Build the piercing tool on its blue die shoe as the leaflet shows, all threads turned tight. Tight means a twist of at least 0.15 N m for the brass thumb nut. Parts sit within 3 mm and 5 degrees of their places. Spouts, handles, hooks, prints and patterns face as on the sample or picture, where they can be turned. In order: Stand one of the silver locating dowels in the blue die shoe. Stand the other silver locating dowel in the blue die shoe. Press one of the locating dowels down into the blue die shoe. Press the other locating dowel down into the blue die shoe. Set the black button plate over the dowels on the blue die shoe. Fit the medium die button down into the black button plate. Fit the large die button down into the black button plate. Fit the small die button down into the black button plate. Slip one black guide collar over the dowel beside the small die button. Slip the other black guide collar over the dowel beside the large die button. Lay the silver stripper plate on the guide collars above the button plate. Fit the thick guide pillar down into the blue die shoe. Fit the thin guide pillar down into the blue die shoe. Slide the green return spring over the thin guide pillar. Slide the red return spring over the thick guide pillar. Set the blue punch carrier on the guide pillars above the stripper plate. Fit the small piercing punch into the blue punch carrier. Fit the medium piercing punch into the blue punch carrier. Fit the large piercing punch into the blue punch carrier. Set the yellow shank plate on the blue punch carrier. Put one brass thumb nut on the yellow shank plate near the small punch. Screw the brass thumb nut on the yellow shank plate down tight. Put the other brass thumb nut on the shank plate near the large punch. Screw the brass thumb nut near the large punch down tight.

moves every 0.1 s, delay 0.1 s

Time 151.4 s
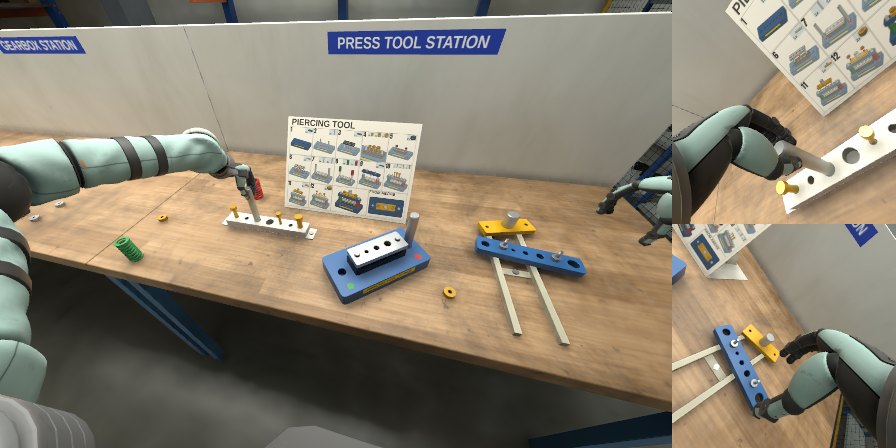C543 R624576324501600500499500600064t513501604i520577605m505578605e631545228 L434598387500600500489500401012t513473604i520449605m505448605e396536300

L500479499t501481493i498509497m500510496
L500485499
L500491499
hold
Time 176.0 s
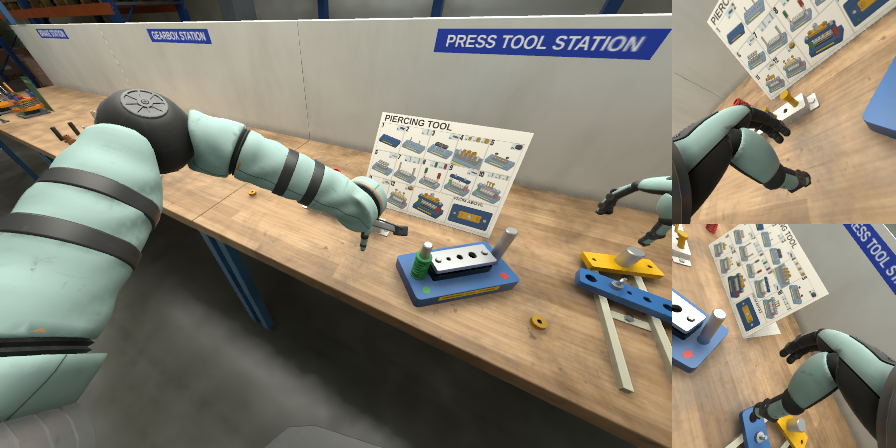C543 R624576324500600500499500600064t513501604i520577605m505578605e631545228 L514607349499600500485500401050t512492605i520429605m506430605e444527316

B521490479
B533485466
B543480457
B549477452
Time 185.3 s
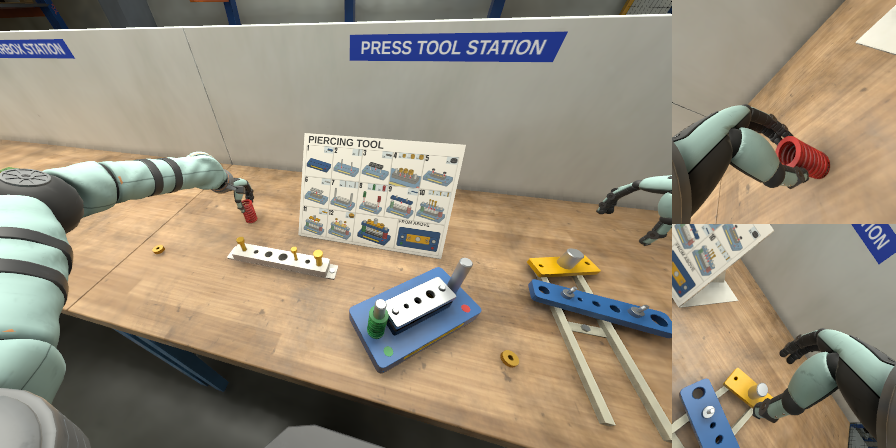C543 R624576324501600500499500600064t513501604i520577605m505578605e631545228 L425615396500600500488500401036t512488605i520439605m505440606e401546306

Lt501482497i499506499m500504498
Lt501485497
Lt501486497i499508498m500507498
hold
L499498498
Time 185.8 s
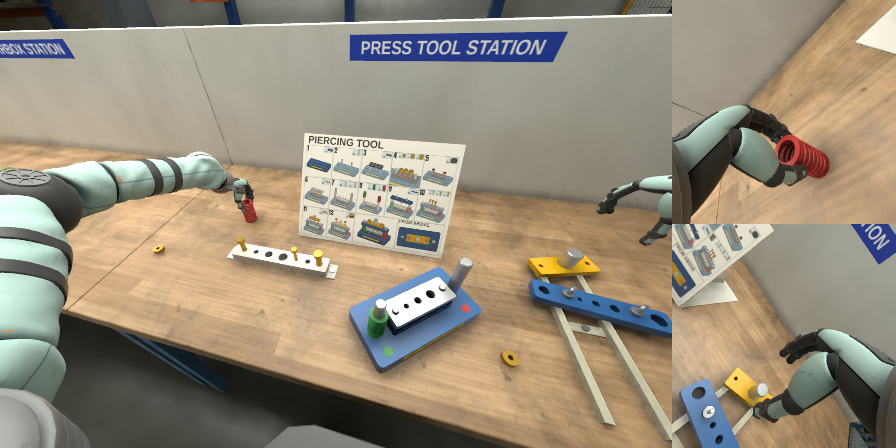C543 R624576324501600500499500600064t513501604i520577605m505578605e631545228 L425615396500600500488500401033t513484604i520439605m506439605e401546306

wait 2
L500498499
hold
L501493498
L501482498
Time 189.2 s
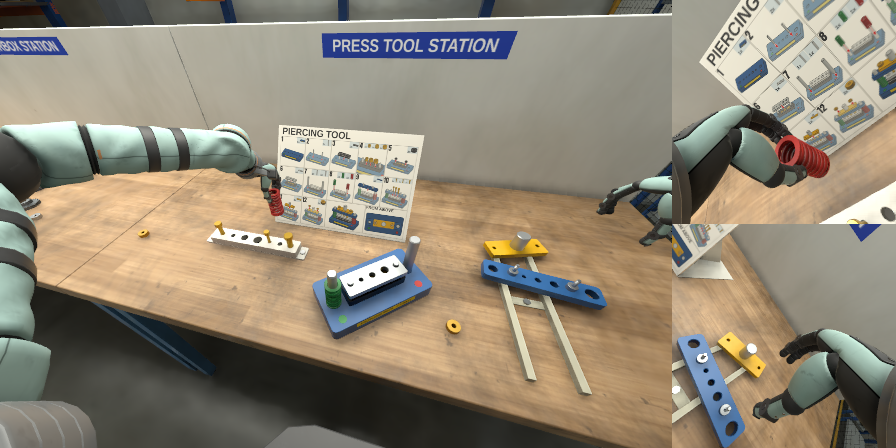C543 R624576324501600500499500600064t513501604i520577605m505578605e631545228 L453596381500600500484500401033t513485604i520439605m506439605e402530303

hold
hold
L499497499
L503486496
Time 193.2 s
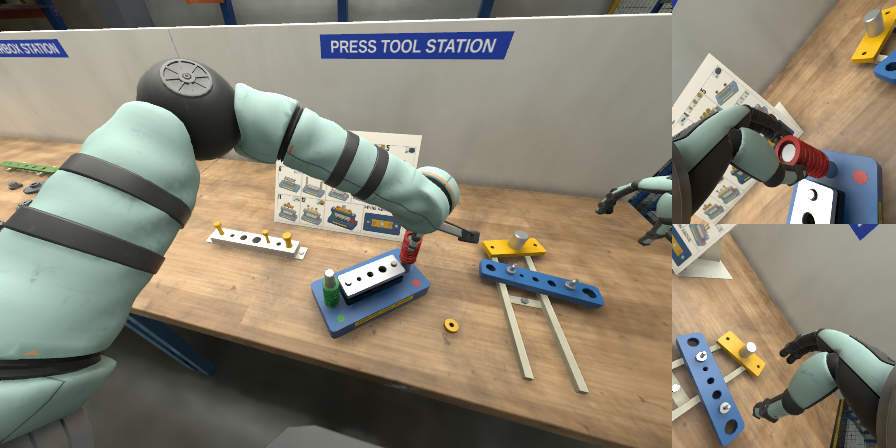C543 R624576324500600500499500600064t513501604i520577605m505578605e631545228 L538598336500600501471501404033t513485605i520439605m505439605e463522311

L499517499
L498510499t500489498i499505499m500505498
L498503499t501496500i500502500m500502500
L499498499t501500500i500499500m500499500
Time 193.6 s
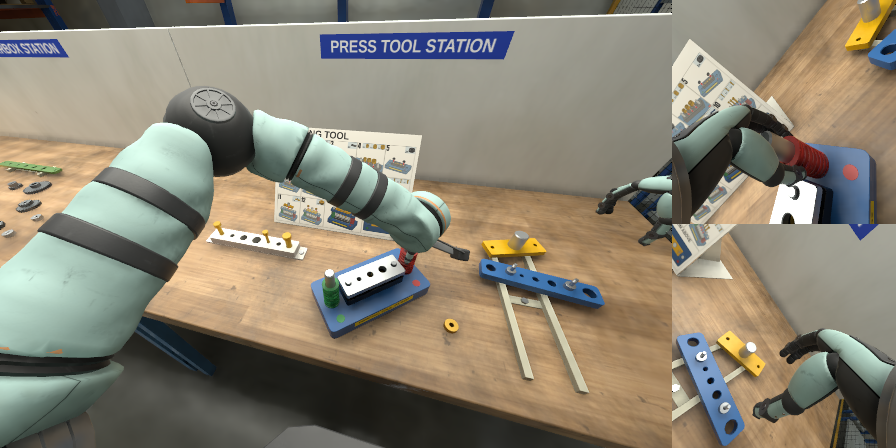C543 R624576324500600500499500600064t513501604i520577605m505578605e631545228 L538606336500600501471501404033t511485605i520439605m505439605e464527312

Lt501501500i500498500m500499500
Lt500502500i500498500m500498500
Lt500502500i500498500m500498500
Lt500505500i500495500m500494500
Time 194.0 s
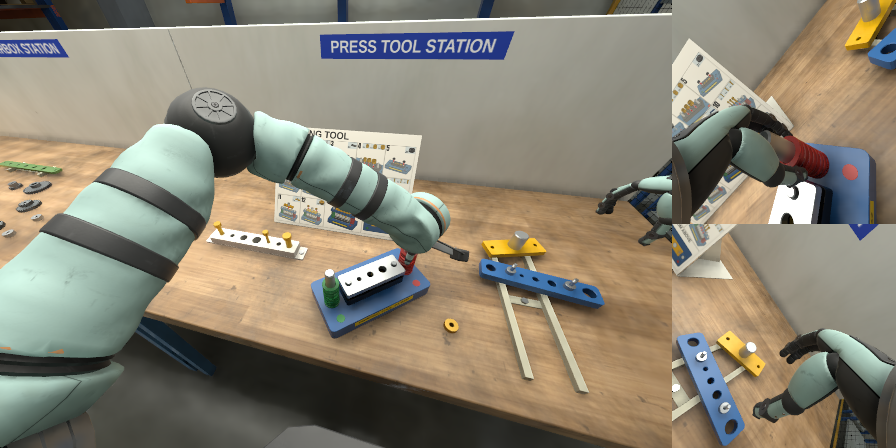C543 R624576324500600500499500600064t513501604i520577605m505578605e631545228 L538606336500600501471501404037t512487605i520437605m505437605e465527312

Li500494500m500493500
Lm500495500
Lt501501500i500497500
R496498500500502500500t500501500i500499500m500499500 L498493499
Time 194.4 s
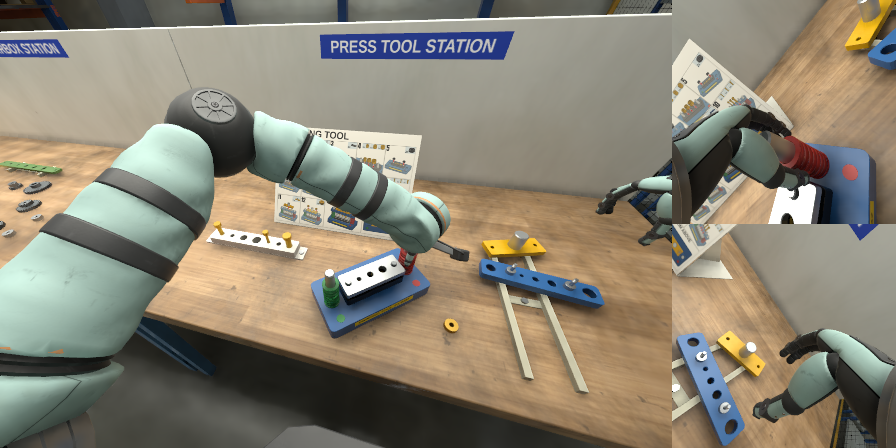C543 R624576324500600500499500600064t513501604i520577605m505578605e631545229 L538606336500600501471501404047t512491605i520432605m505431606e465527312

R493497501500507500500 L498483499
R489504502500512500500 L495472500
R484518503500515500500 L490463502499501500500
R482531504500517500500 L480461505499502500500
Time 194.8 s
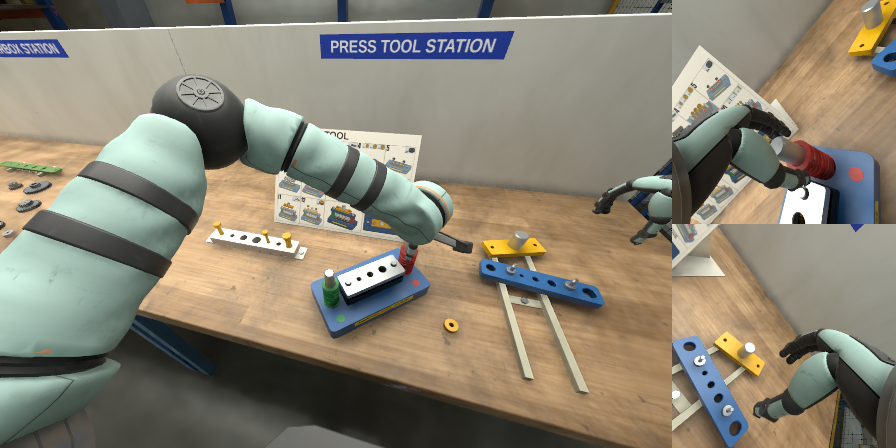C543 R622577325500600500509500600063t513501604i520577605m505577605e630544229 L537600336500600501471501404048t513491605i520431605m505431606e462523311

R483542505500517500500 L467464509500502500500
R487546504500514500500 L459469513500502500500
R491544502500509500500 L454476514500503501500
R494537500500505500500 L451481514500503501500e452495495
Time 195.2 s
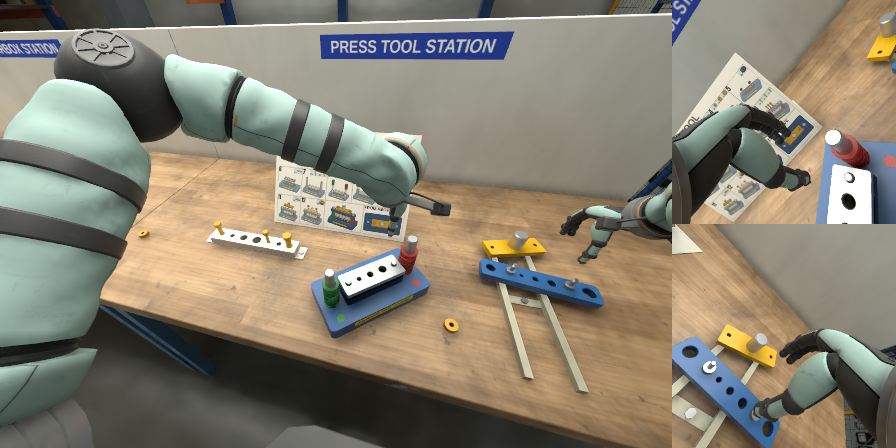C543 R615595327500600500533500594063t513501604i520577605m505577605e630551234 L525584341501600501468501405048t513491605i520431605m505431606e446515310

R496527499 L450485514499503500500e452497492
R498515499 L450488514499503500500e453503491
R499505499 L449490515500503501500
L448492515500503501500
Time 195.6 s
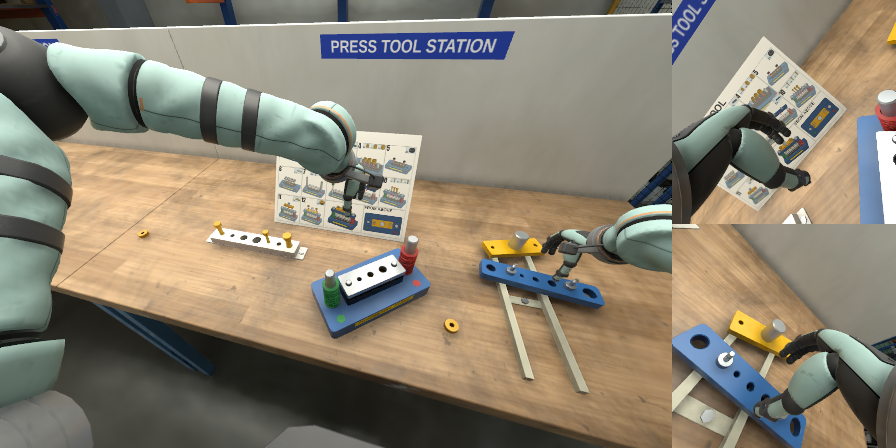C543 R614608328500600500537500593063t513501604i520577605m505577605e630557235 L503578347501600500463501407048t513491605i520431605m505431606e424513307

L449494515500503500500
L449496515500503500500
R499498499500501500500 L449497515499503501500
L449498515499503501500
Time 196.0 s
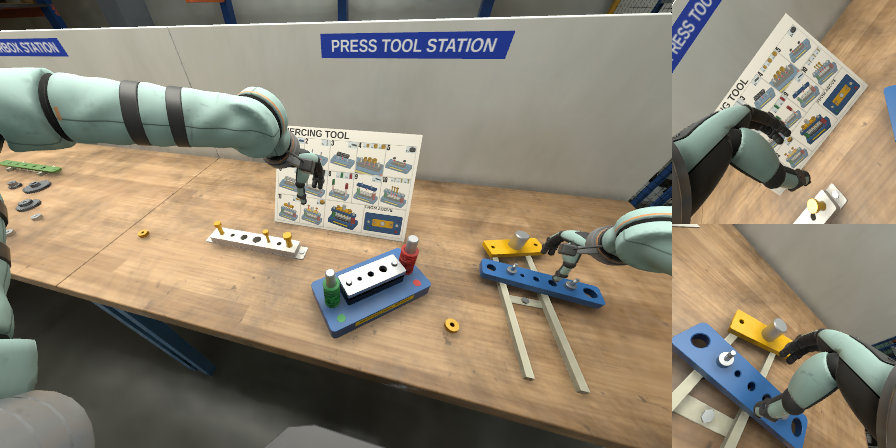C543 R614608327500600500537500593063t513501604i520577605m505577605e630557235 L481575354501600501459501409048t513491605i520431605m505431606e405518300

L449498515500503500500
L452499514500503500500e479507484
L455500513500503501500
L463500511500503501500
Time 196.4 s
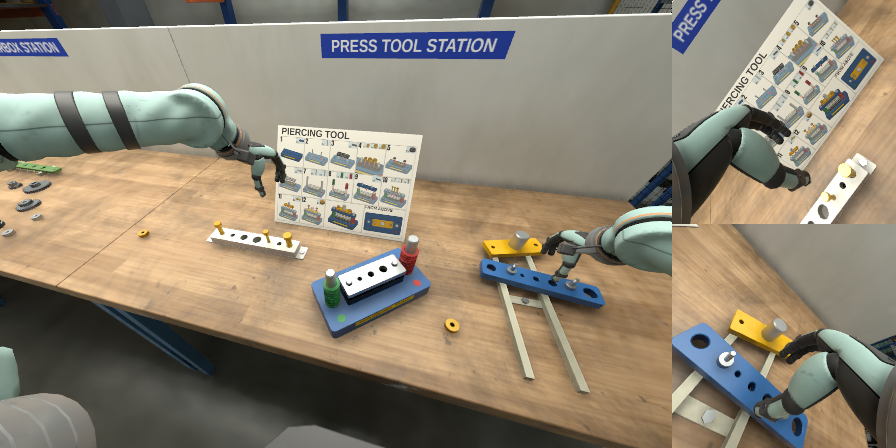C543 R614608328500600500538500593063t513501604i520577605m505577605e630557235 L456575362501600500454500411048t513491605i520431605m505431606e391524290

L474500507
L485500504
L494499501
hold
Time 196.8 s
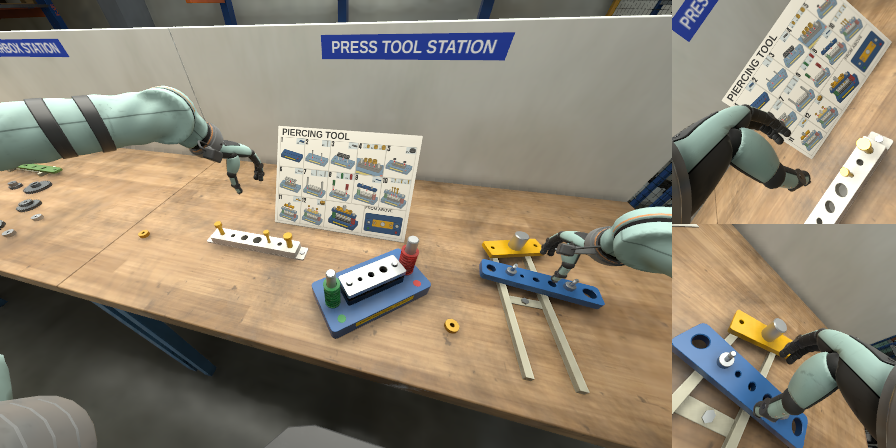C543 R614609328500600500538500593063t513501604i520577605m505577605e630557235 L446576366500600499452500412048t513491605i520431605m505431606e388525288

R500498499
hold
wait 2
L501499499
hold
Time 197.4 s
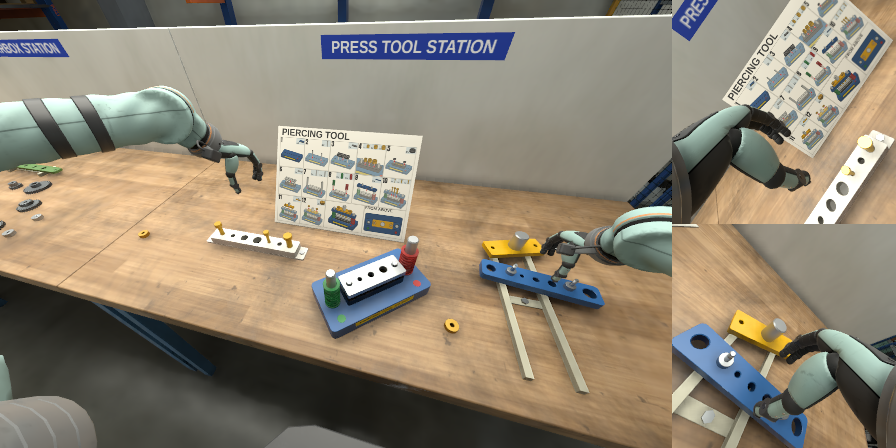C543 R614608328500600500538500593063t513501604i520577605m505577605e630557235 L446576366500600499452499412048t513491605i520431605m505431606e388525288

hold
hold
R501506498
R501514498
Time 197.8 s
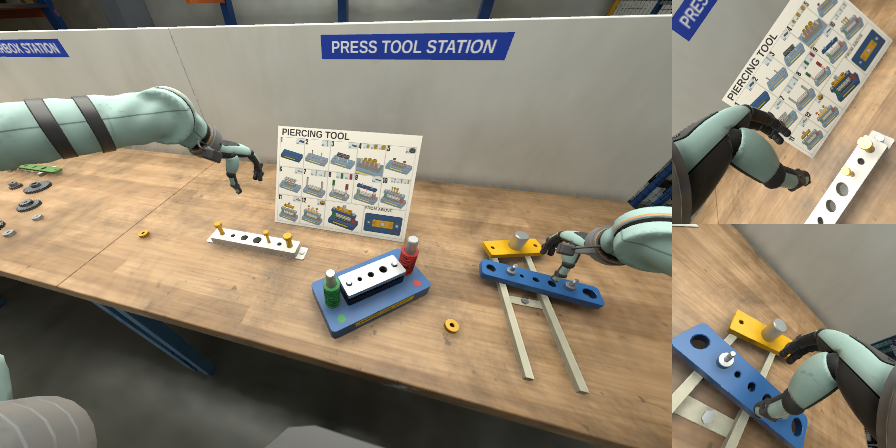C543 R614609328500600500538500593063t513501604i520577605m505577605e630557235 L446576366500600499452499412048t513491605i520431605m505431606e388525288

R501517498501499500500
R500517499
R500517499500500500500
R500517499
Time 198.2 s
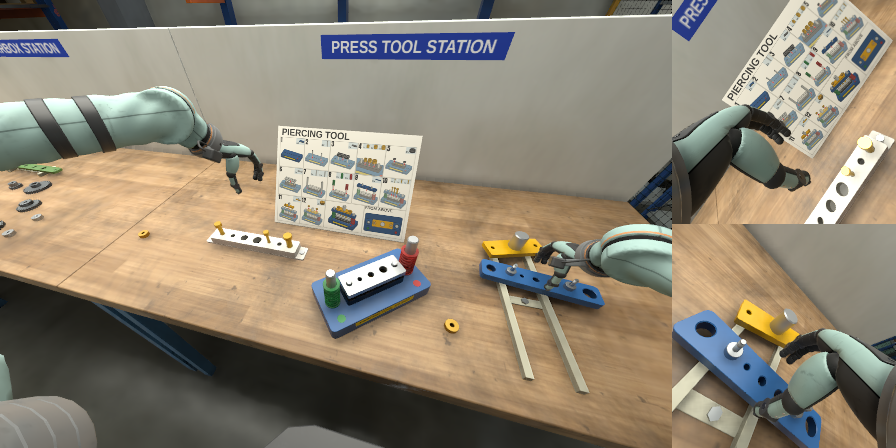C543 R615617328500600500537500593063t513501604i520577605m505577605e630561235 L446576366500600499452499412048t513491605i520431605m505431606e388525288

R499516499
R499512499t500503500i500497500m500497500
R500507499t500506500i500494500m500495500
R500502499m500495500
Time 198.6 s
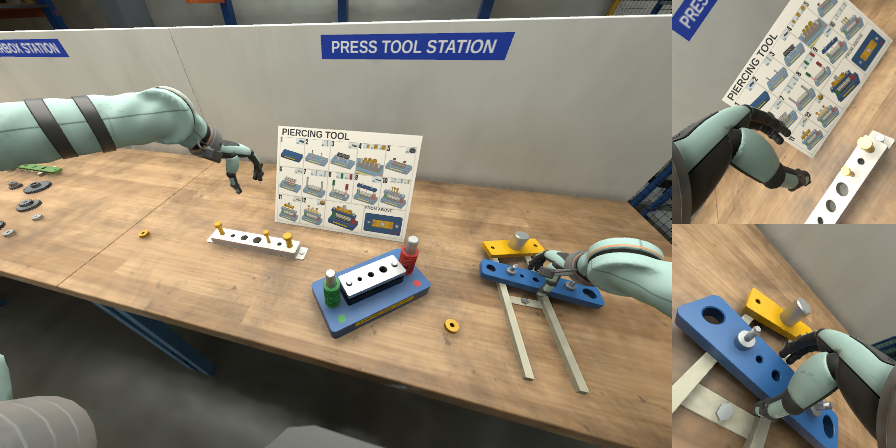C543 R615624327500600500537500593060t513503604i520575605m505576605e629565236 L446576366500600499452499412048t513491605i520431605m505431606e388525288

R500499499t500505500i500494500m500495500
Rt500505500i500495500m500495500
Rt500505500i500495500m500495500
Rt499500500i501500500m500495500
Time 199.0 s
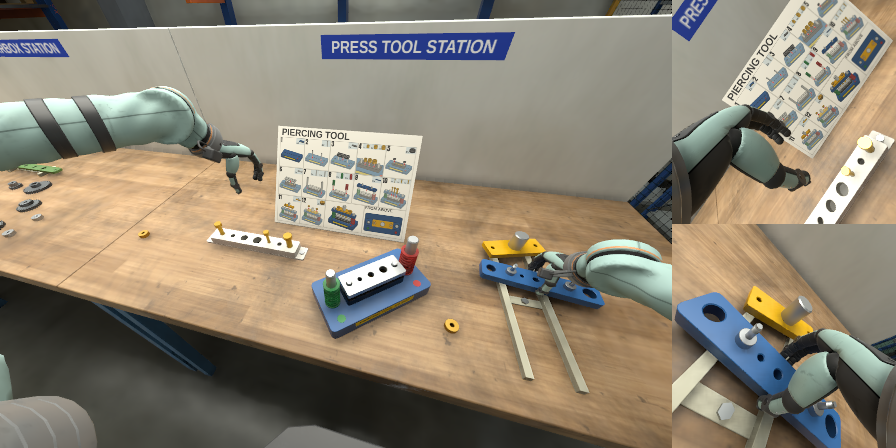C543 R615624328500600500537500593048t513508604i520569605m505568605e629565236 L446576366500600499452499412048t513491605i520431605m505431606e388525288

Rt500501500m501500500
Rt501516499i500493500m500494499
Rt502532493i498484498m500487496
Rt503541487i498479496m499481494
Rm499481494
Rt504540486i498478495m499479494
hold
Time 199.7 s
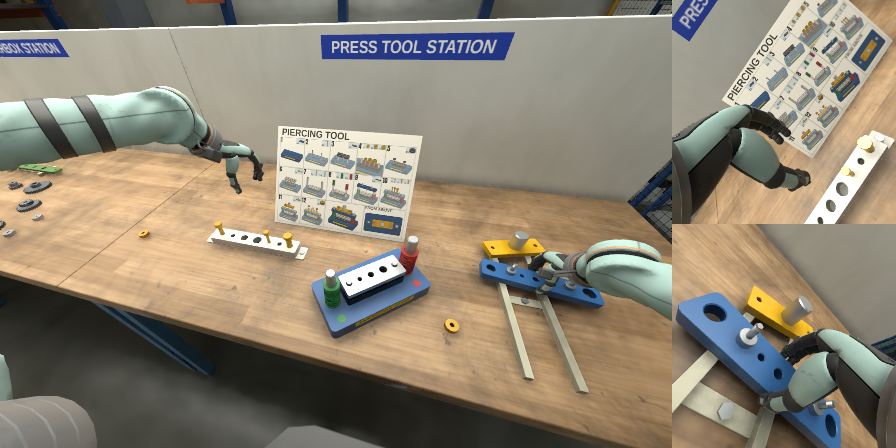C543 R615624328500600500537500593043t513512605i520568605m505568605e629565236 L446576366500600499452499412048t513491605i520431605m505431606e388525288

Ri498477495
hold
R501499499
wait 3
R499488499
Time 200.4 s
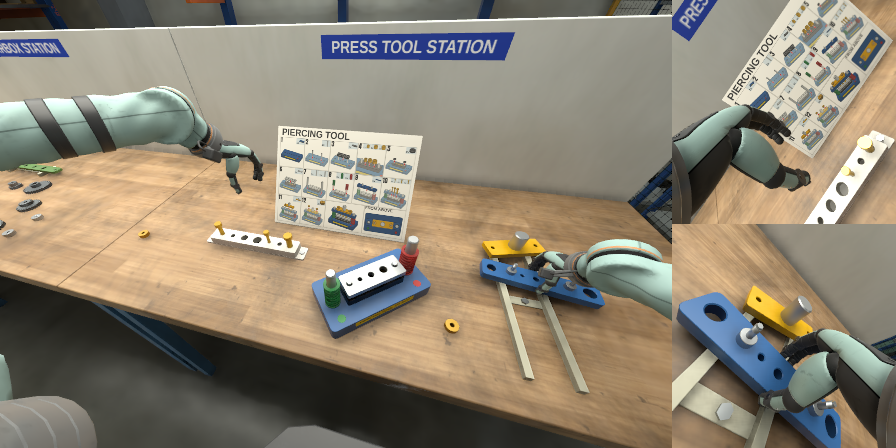C543 R615624328500600500537500593043t513511605i520568605m505568605e629565236 L446576366500600499452499412048t513491605i520431605m505431606e388525288

R498476499
R492461500501498500500
R484447498501496499500
R474445497501494499500
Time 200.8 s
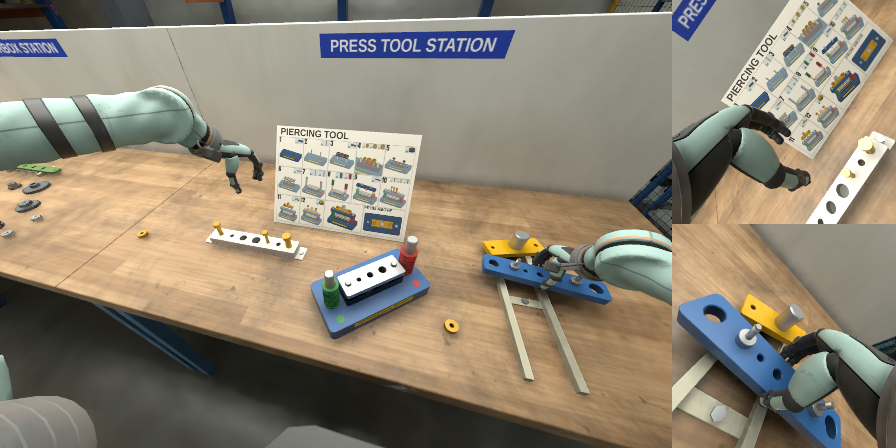C543 R612615327500600500535500594043t513511605i520567605m505567605e629559234 L446576365500600499452499412048t513491605i520431605m505431606e387525287

R466451498500493500500
R461459499500491500500
R457463499500490500500
R454469498500489500500
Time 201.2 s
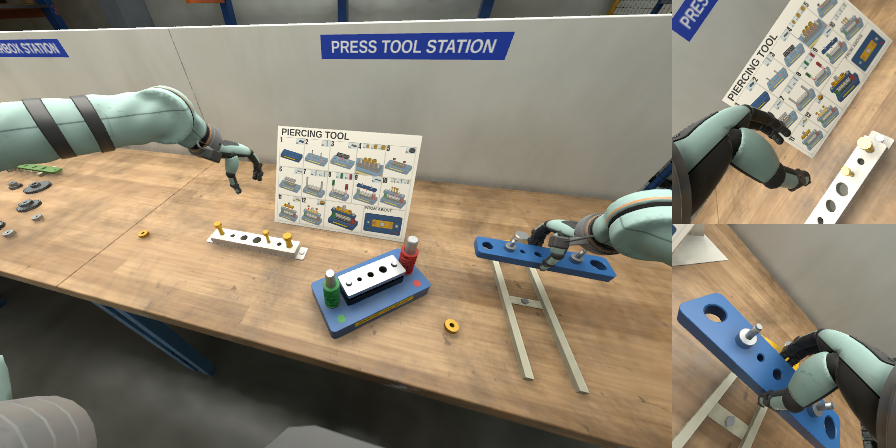C543 R600598327501600500526499597043t514511605i520567605m505567605e629554238 L446576365500600499452499412048t513491605i520431605m505431606e388525288

R452472498500488501500
R451475498500488501500
R450478497501488500500
R449481497501488500500t502540485i498478495
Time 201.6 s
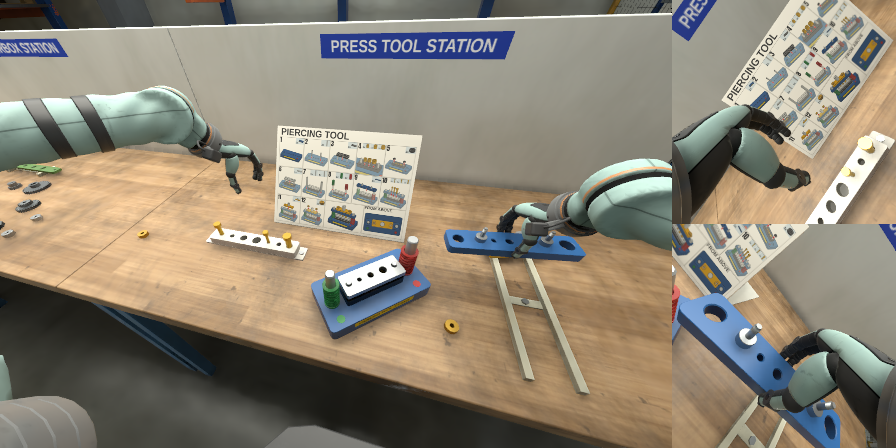C543 R577588326500600500506500600043t514511605i520567605m505567605e625551249 L446576365500600499452499412048t513491605i520431605m505431606e388525288

R449483497500488500500
R449486498500488500500
R449488498500488501500
R449490497500487501500
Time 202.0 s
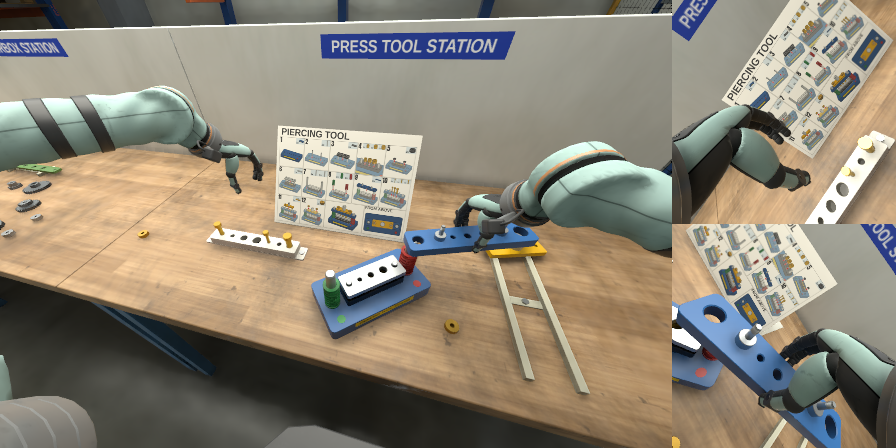C543 R554583326501600500487500599043t513511605i520567605m505567605e616550261 L446576365500600499452499412048t513491605i520431605m505431606e388525288

R449492497500487500500
R449494497500488500500
R450497496501488501500
R455501497501489501500
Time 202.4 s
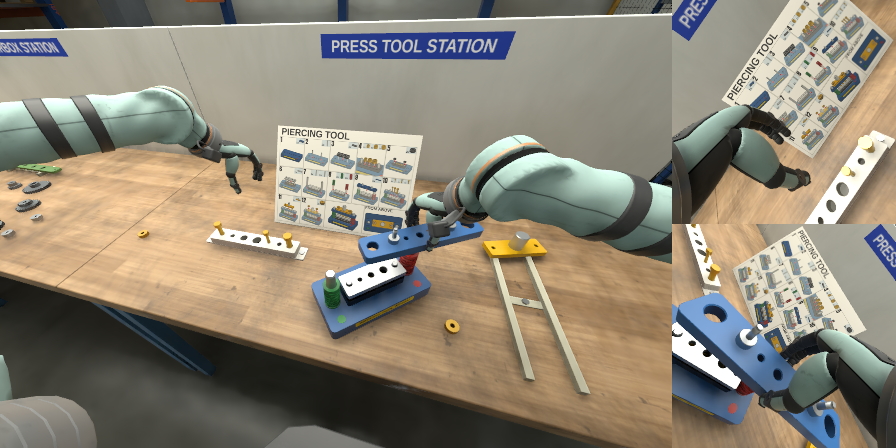C543 R532583326501600500469500595043t513511605i520567605m505567606e604551274 L446576365500600499452499412048t513491605i520431605m505431606e388525287

R462505497500491501500
R475507497500493501500
R488506498
R496502498501499501500
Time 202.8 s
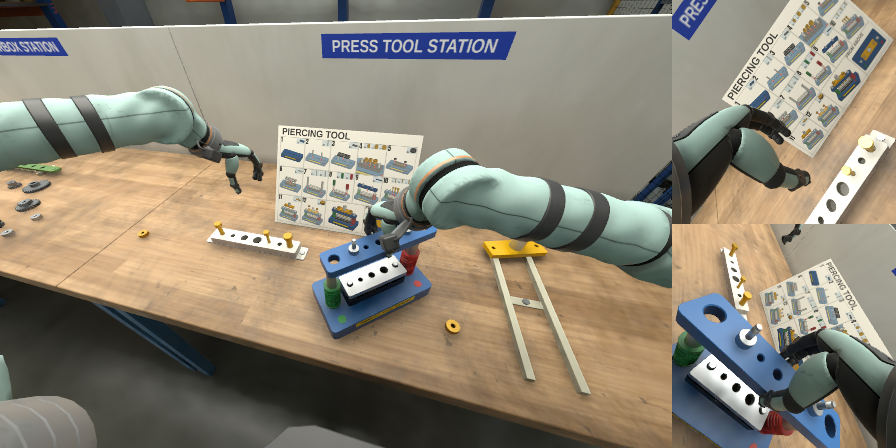C543 R518587325501600500457500590043t513511605i520567605m505567606e598554279 L446576365500600499452499412048t513491605i520431605m505431606e389525287

hold
hold
R501494498500500500500
hold
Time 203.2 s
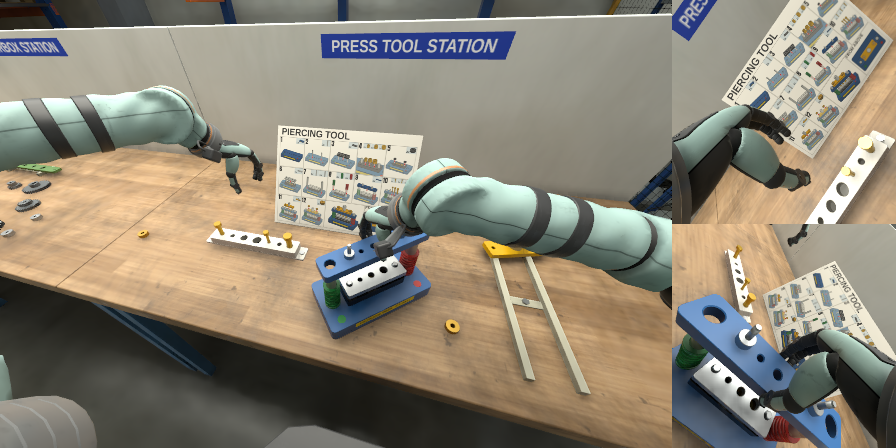C543 R516589325500600501456499590043t513511605i520567605m505567606e596555279 L446576365500600499452499412048t513491605i520431605m505431606e388525287

R501495498
R501498498500500501500
R502502497499500501500
R502503497
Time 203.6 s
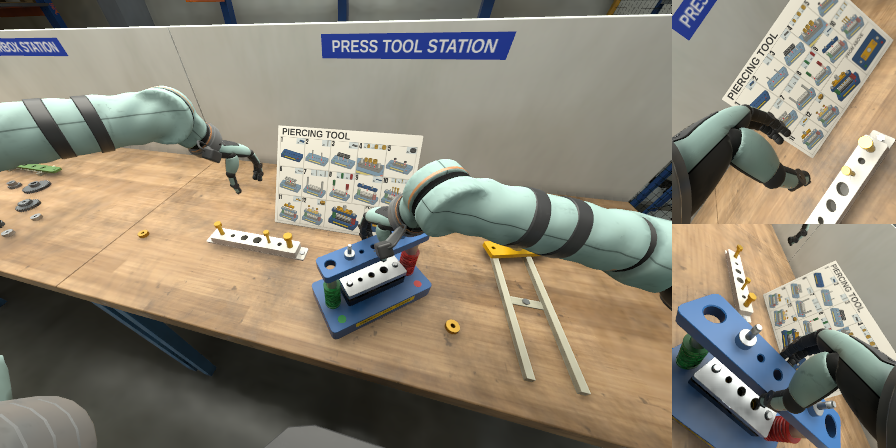C543 R516590325499600500456500590043t513511605i520567605m505567606e597557279 L446576365500600499452499412048t513491605i520431605m505431606e389525287

R501503498
R500505498500501500500
R500508498
R501511499
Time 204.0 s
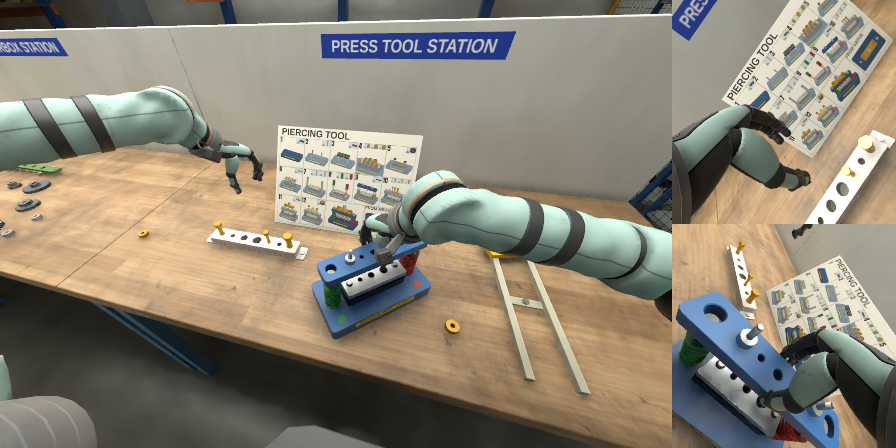C543 R517594325499600499457500590043t512511605i520567605m505567606e597559279 L446576365500600499452499412048t513491605i520431605m505431606e388525287

R501512499
R501508498
R501504498
R501499498
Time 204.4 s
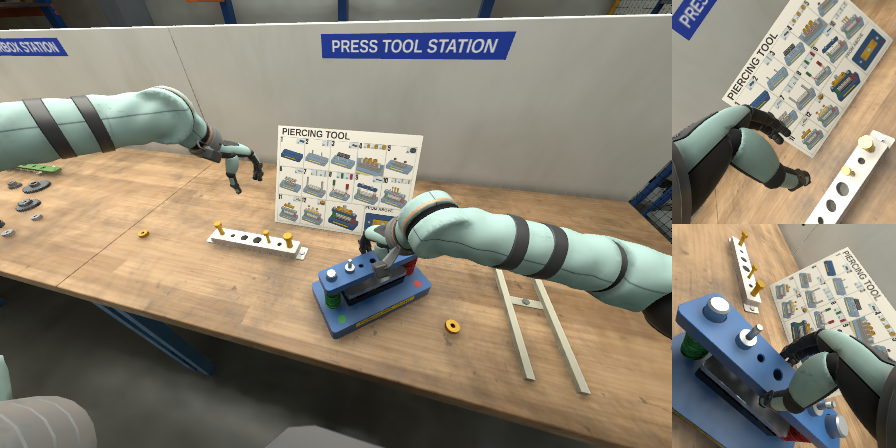C543 R517601325499600499457500590043t512511605i520567605m505567606e597564278 L446576365500600499452499412048t513491605i520431605m505431606e388525287

R501501498t502532491i499483497m500484495
Rt500511499i500494500m500494499
R501499498t500499500i500501500m500501500
Rt500499500i500501500m500501500
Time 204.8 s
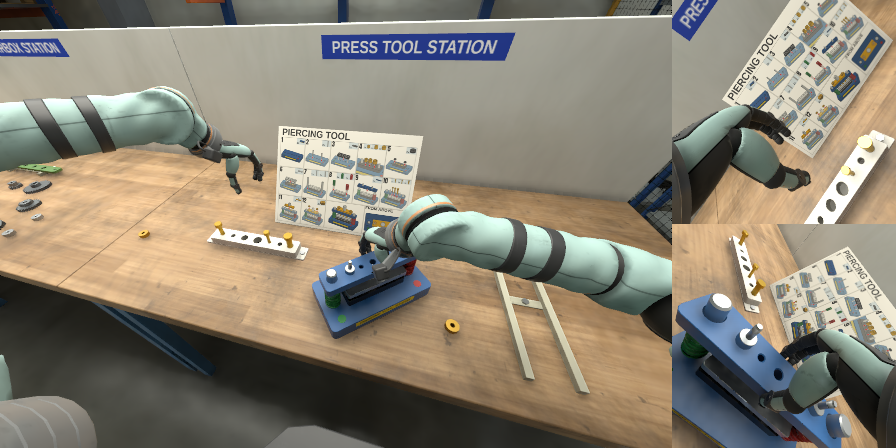C543 R517602326499600500457500590044t512511605i520568606m505568605e597565279 L446576366500600499452500412048t513491605i520431605m505431606e389525288

Rt500498500i500502500m500502500
Rt500498500i500502500m500502500
Rt500495499i500505500m500505500
Rt500491500i500510500m500510500
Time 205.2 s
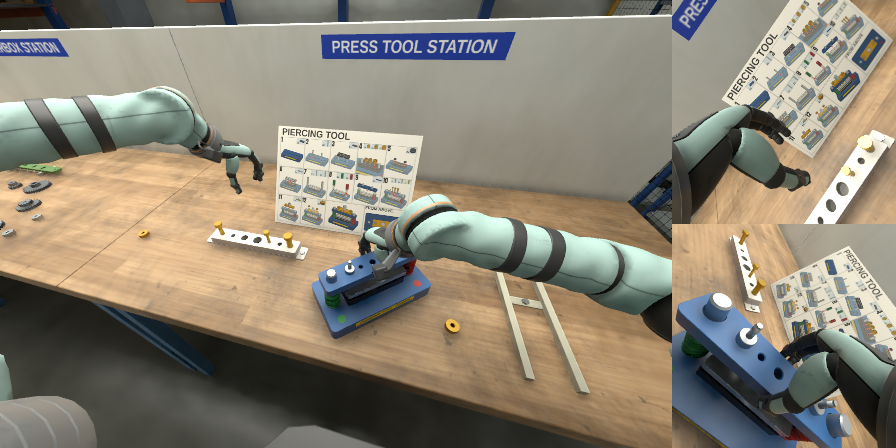C543 R517602325499600500457500590050t512508605i520571606m505571606e597564278 L446576366500600499452499412048t513491605i520431605m505431606e389525288

Rt500494500i500508500m500508500
R500497499t500497500i500503500m500503500 L501498499500501500500t500498500i500503500m500503500
R500488499t500501500i500498500m500498500 L502500498501504500500t500492500i500508500m500509500
R503478499500501500500i500497500 L502504496501508500500t500499500i500502500m500503500
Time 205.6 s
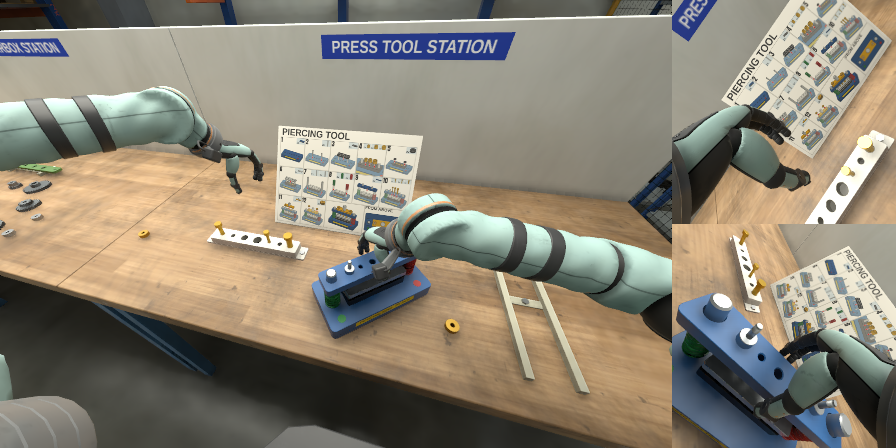C543 R517601325499600499457500590064t512501604i520578606m505578606e597564279 L446576366500600499451500413046t513490605i520432605m505432606e389525288

R511471499500502500500 L503515495500512500500t500495499i500503500m500503499
R521467500500503500500 L504528495500514500500t500499500i500503500m500503500
R533469502500504500500t500501500 L504537495501514500500t500496500i500505500m500505500
R542475503500505500500 L504541496501512500500t500496500i500506500
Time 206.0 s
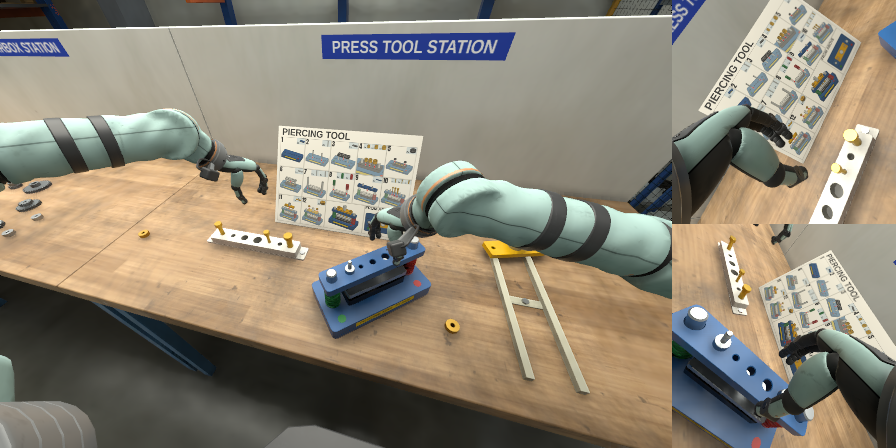C543 R526587326499600500461500592061t512502605i520576606m505576606e603554275 L448589364500600500433500425035t513485605i520438606m505438605e388530290

R548480502500507500500 L504540496500509500500t500495500
R550484501500507500500 L502534497500505500500t500496499m500502499e505512510
R550487499500507500500 L501525498500502500500t500491498i499504499m500505499e505507508
R550490498500507500500 L500516498500501500500t500499500i500501500m500501500
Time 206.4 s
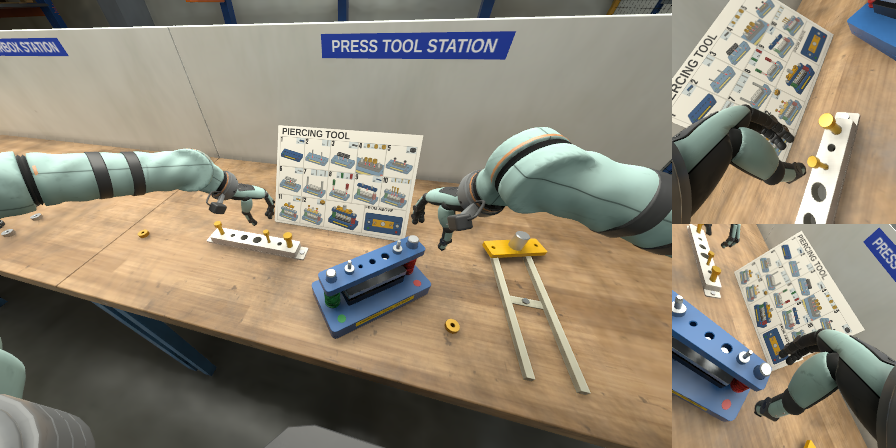C543 R544580327499600500470500595061t512503604i520576606m505576606e612550267 L448603363500600500427500432027t513481604i520442606m505441605e389534292

R551492498500507499500 L500507498i500499500
R550493497500508499500
R550494495500508499500 Lt500501500
R551495494500507500500
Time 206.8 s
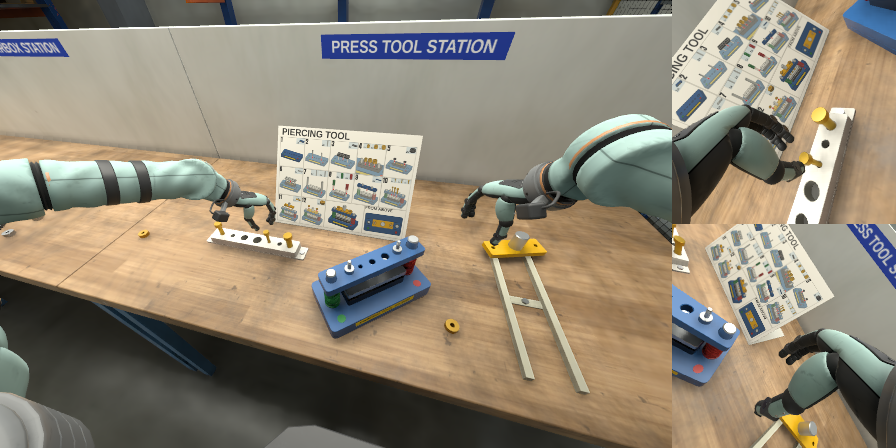C543 R567577327499600500481500598060t512503604i520576606m505576606e622548253 L448607363500600500426500432026t513480605i520441605m505442605e389536294

R551496494500507500500
R550497492500508499500
R545497492500507499500
R539498492500506500500 L500498499
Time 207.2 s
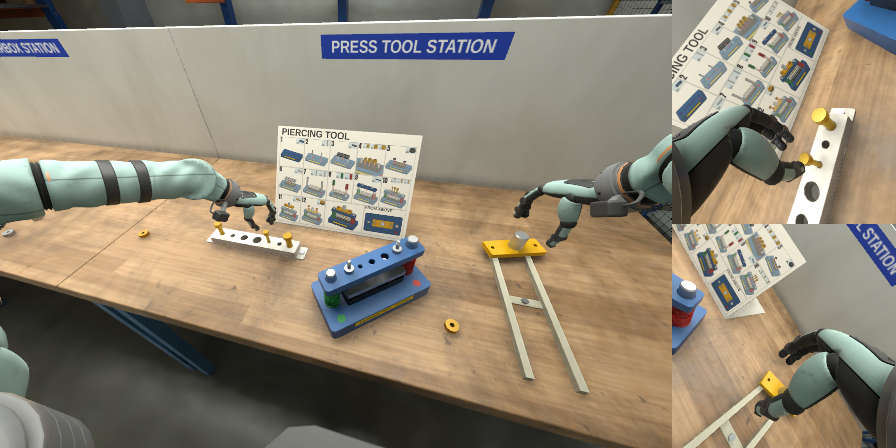C543 R589576324499600500492500600060t512503604i520576606m505576606e629546239 L448607363500600500426500432026t513480604i520441605m505442605e389536294

R529499493500505500500
R519499495500503499500
R509499497
hold
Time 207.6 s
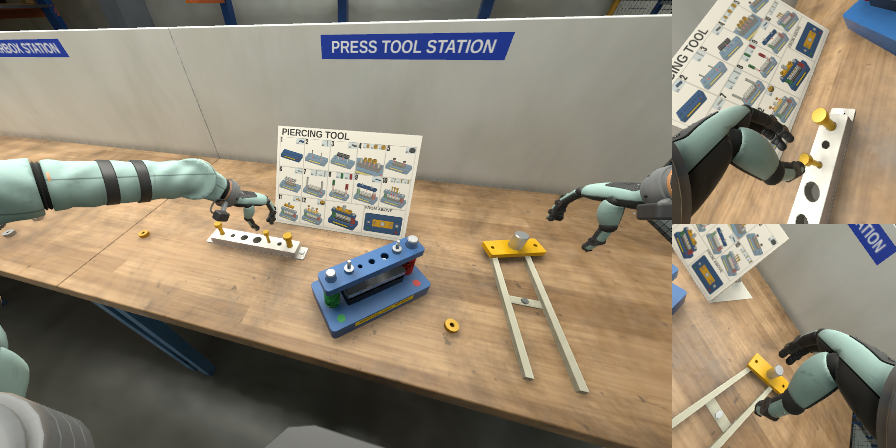C543 R601576322499600500498500600060t512503604i520576606m505576606e631544231 L448607363500600500426500432026t513480604i520441605m505442605e389536294

hold
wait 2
L500506498
L500513498500499500500
L500514499
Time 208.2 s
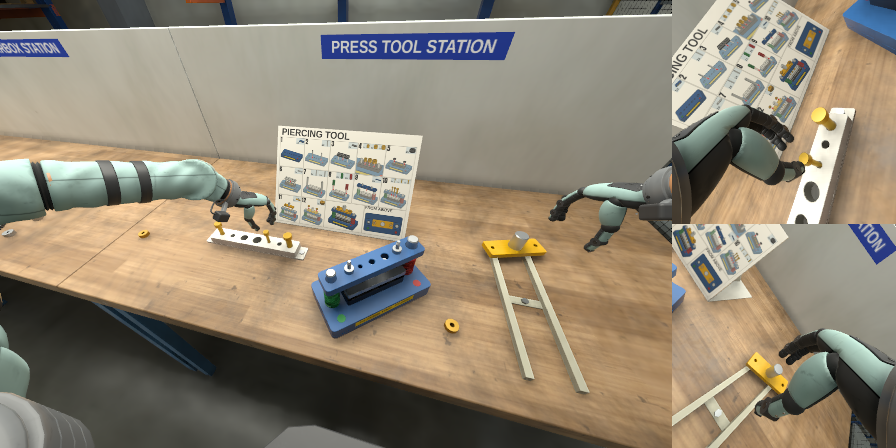C543 R601576322500600500498500600060t512503604i520576606m505576606e631544231 L448608363500600500426500432026t513480604i520441605m505442605e389537294

L500512499t500498500i500503500m500503500
L500507499t500496500i500505500m500505500
L500502499t500496500i500505500
Lt500496500i500505500m500505500
